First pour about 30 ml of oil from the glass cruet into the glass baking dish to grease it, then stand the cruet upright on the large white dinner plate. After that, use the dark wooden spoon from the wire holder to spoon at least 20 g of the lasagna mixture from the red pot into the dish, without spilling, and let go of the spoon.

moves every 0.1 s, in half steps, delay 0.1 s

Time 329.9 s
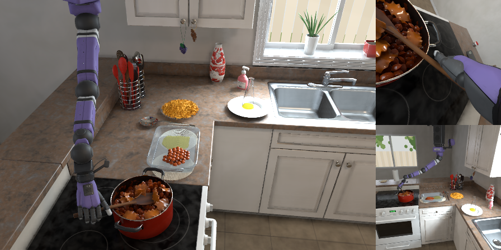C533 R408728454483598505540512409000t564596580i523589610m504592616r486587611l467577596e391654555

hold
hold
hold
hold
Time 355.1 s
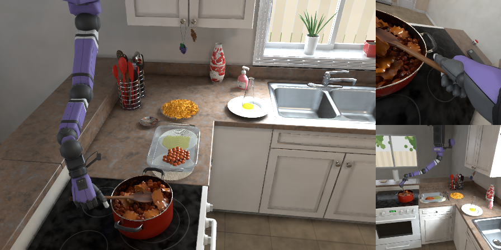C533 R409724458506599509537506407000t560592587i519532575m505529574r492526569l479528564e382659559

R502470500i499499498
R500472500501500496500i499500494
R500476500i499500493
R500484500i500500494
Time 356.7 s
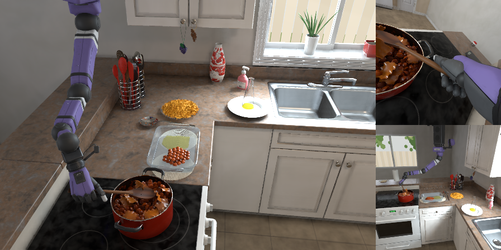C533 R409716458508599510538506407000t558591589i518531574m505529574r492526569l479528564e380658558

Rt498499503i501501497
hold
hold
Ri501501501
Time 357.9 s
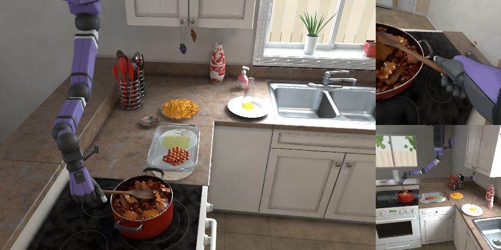C533 R409716458508599510538506407000t556591591i520532574m505529574r492526569l479528564e380658558

hold
hold
hold
Ri499499500
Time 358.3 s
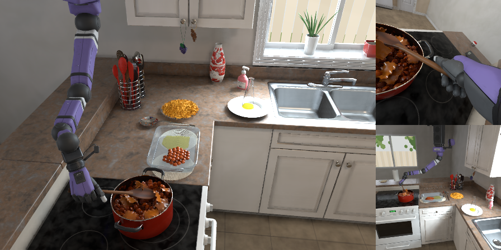C533 R409716458508599510538506407000t555591591i520532574m505529574r492526569l479528564e380658558

Ri499498500
hold
Ri500498497
Ri500500495
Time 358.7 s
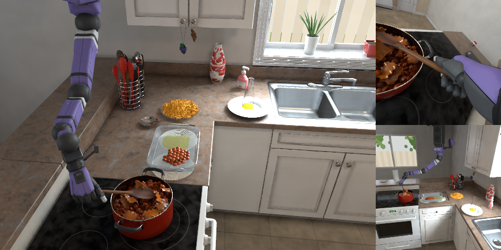C533 R409716458508599510538506407000t555591591i519531575m505529574r492526569l479528564e380658558

hold
hold
hold
Ri501501500
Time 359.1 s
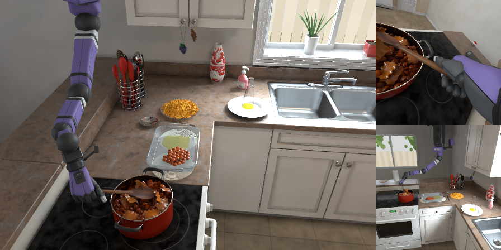C533 R409716458508599510538506407000t555591591i519530573m505529574r492526569l479528564e380658558

Ri501502501
Ri501503500
hold
Ri500502496
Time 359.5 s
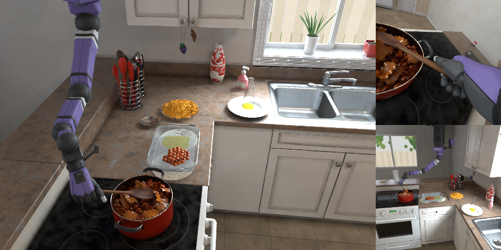C533 R409716458508599510538506407000t555591591i519532575m505529574r492526569l479528564e380658558

Ri500500494
hold
hold
hold
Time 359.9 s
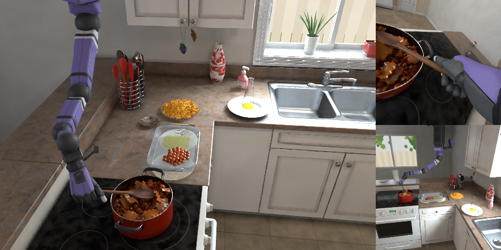C533 R409716458508599510538506407000t555591591i519533574m505529574r492526569l479528564e380658558

hold
hold
hold
hold
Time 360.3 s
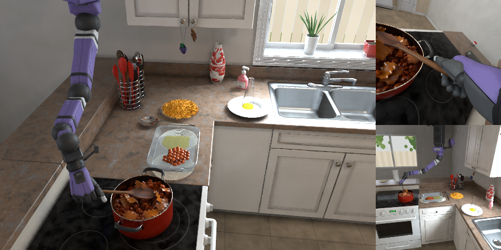C533 R409716458508599510538506407000t555591591i519533574m505529574r492526569l479528564e380658558

hold
hold
hold
hold
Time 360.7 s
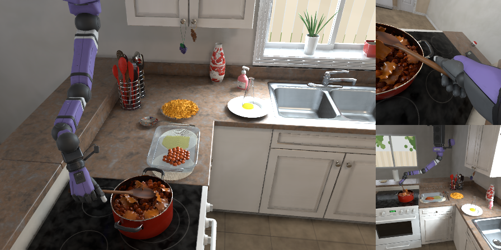C533 R409716458508599510538506407000t555591591i519533574m505529574r492526569l479528564e380658558

R499510498494498500500
R496518493488496499500
R494522490484494500500
R490514481483494502500
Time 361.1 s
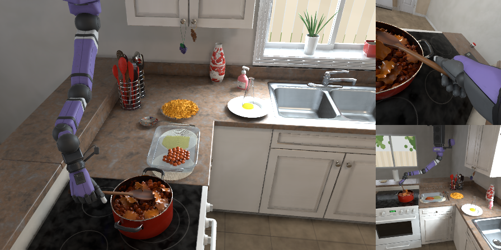C533 R409718458508599506539502408000t555591591i519533574m505529574r492526569l479528564e380660559

R488504481484494504500
R485496478486496505500
R485488476488496507500
R485486476488496507500
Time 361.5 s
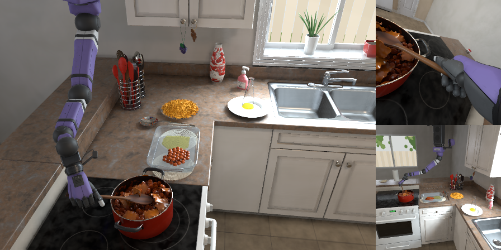C533 R406719453506600495543493410000t555591591i519533574m505529574r492526569l479528564e380661560

R484480480490496508500
R481480485492498508500
R483476485492498508500
R484476490494498509500
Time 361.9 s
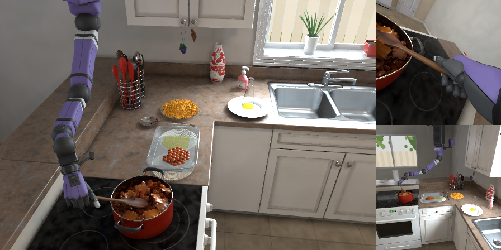C533 R403715449500599488545489411000t555591591i519533574m505529574r492526569l479528564e380660559

R482474491494498509500
R482474491493498511500
R484476492494498509500
R487478493496498507500
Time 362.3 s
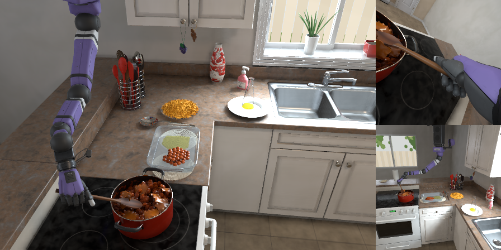C533 R399710447494598483547488413000t555591591i519533574m505529574r492526569l479528564e379661560

R491486496497500505500
hold
hold
hold
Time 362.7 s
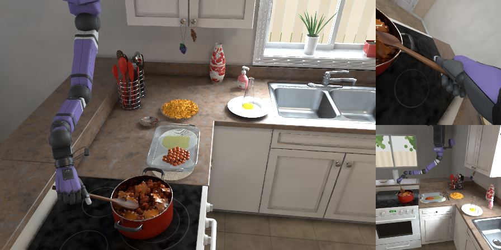C533 R397707446490598481548488413000t555591591i519533574m505529574r492526569l479528564e380661560

hold
hold
hold
hold
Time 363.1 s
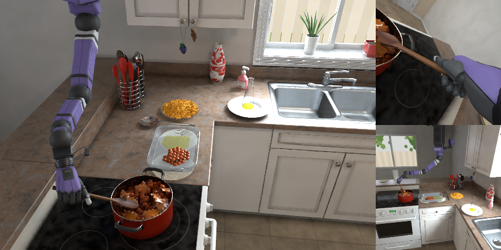C533 R397707446490598481548488413000t555591591i519533573m505529574r492526569l479528564e380661560

hold
hold
hold
hold
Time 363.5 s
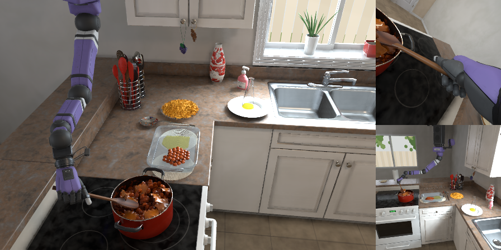C533 R397707446490598481548488413000t555591591i519533573m505529574r492526569l479528564e380661560

hold
hold
hold
hold
